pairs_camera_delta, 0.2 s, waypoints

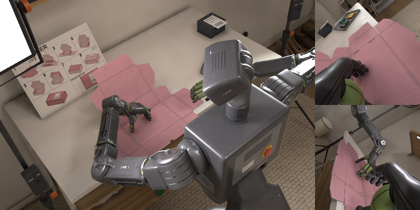R 191 -25 1566, -48 47 74, -83 5 -56, 60, tips 15 9 124, 21 85 125, 4 85 125, -12 85 121, -28 87 109. L -76 84 1604, 9 69 72, -74 53 -41, 83, tips 15 2 125, 21 -96 126, 4 -95 125, -12 -98 121, -28 -98 106. Base. Camera 2017, -9 -69 -72

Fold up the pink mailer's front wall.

R: position x=-7 y=+38 z=-4 rotation rx=+3.8 ry=-2.3 rz=-1.7 grip=-1 thumb thumb_x=+0 thumb_y=+0 thumb_z=+0 index index_x=+0 index_y=+0 index_z=+0 middle middle_x=+0 middle_y=+0 middle_z=+0 ring ring_x=+0 ring_y=+0 ring_z=+0 little little_x=+0 little_y=+0 little_z=+0 | L: position x=+0 y=+7 z=+4 rotation rx=-0.7 ry=-0.2 rz=+0.0 grip=-16 thumb thumb_x=+0 thumb_y=-4 thumb_z=+0 index index_x=+0 index_y=+2 index_z=+0 middle middle_x=+0 middle_y=+0 middle_z=+1 ring ring_x=+0 ring_y=+0 ring_z=+0 little little_x=+0 little_y=+0 little_z=+0 | base forward=+0 left=+0 turn_left=+0.0
